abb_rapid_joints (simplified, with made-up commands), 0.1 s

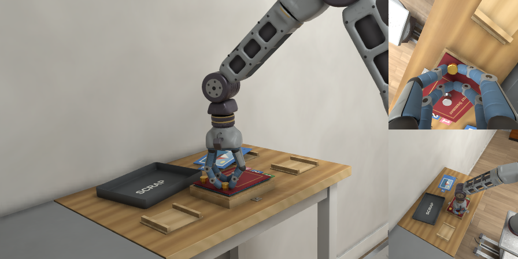R joints -17 21 112 0 47 -17, 762 142 56, -1 0 -100, 83 56 -1, 15, tips 18 -16 146, 18 15 146, -18 5 143, -18 -5 143. Torso joints 374. Base. Camera -68 998 492, 72 -65 -24, -68 -73 -6
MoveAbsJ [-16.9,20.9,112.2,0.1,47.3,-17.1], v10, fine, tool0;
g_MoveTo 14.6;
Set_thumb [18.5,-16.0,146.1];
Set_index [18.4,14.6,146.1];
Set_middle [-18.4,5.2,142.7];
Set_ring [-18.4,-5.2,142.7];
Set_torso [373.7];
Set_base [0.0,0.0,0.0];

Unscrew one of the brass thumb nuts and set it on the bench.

MoveAbsJ [-17.4,21.7,110.9,0.4,47.8,-48.3], v60, fine, tool0;
g_MoveTo 0.0;
Set_thumb [18.4,2.0,138.1];
Set_index [18.4,-12.0,133.1];
Set_middle [-18.4,-11.4,133.6];
Set_ring [-18.4,11.4,133.6];
Set_base [-0.2,0.0,0.0];
